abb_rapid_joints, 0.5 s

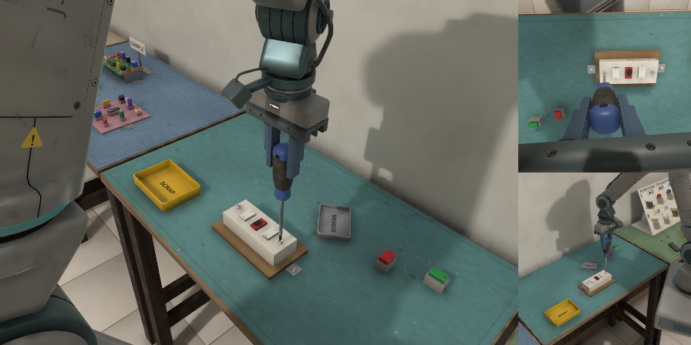R joints 24 19 15 119 -7 42 20, 472 -82 223, 1 0 -100, 41 91 0, 31. Torso joints 600. Base. Camera -13 -214 589, 75 26 -61, 34 -94 2
MoveAbsJ [24.4,18.9,15.3,119.4,-7.4,42.2,19.7], vmax, fine, tool0;
g_MoveTo 30.9;
Set_torso [600.5];
Set_base [0.0,0.0,0.0];

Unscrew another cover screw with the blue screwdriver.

MoveAbsJ [12.5,19.0,2.0,118.2,-0.7,42.1,83.6], vmax, fine, tool0;
g_MoveTo 21.7;
